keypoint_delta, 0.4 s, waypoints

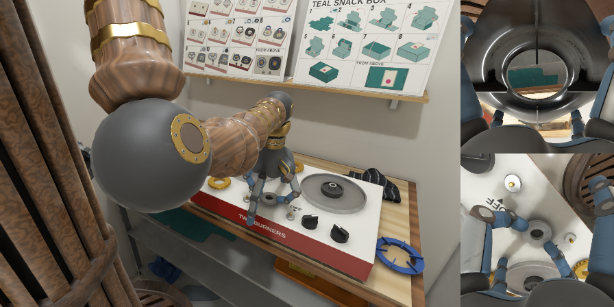R 114 453 565, 0 100 1, -83 0 56, 45, tips 0 -33 164, 116 0 177, 0 32 164, -116 0 176. L -561 418 665, 12 98 13, -99 12 -5, 195, tips 0 126 167, 127 0 167, 0 -127 168, -127 0 167. Base. Camera 1362, -1 47 88, 100 1 0

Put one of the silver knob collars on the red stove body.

R499504500489501508514501491t500509494i500500500m501488493r500500500 L500499500500500501500500499t494458511i433499513m501565513r564499512 B500500500
